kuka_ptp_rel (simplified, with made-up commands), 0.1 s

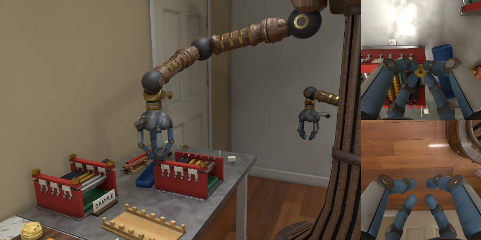R joints -50 -24 51 117 18 -100 -66, 421 -356 725, 0 -1 -100, 32 95 -1, 31, tips 0 -25 178, 26 0 179, 0 26 178, -26 0 179. L joints 24 80 105 94 -79 -76 131, 296 822 908, -1 0 -100, 31 95 0, 19, tips 0 19 179, 20 -1 179, 0 -20 179, -20 1 179. Torso joints 414. Base. Camera -685 1362 1309, 81 -54 -23, -56 -83 -3

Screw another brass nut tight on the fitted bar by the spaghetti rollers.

L: PTP_REL {A1 -0.22, A2 -0.60, A3 -0.61, A4 -0.02, A5 0.44, A6 -0.57, A7 -10.16}
L: GRIP(3.8)
L: SET_thumb({thumb_x 0.0, thumb_y -1.6, thumb_z -0.9})
L: SET_index({index_x -1.8, index_y -0.2, index_z -1.5})
L: SET_middle({middle_x 0.0, middle_y 1.8, middle_z -1.7})
L: SET_ring({ring_x 2.0, ring_y 0.0, ring_z -1.4})
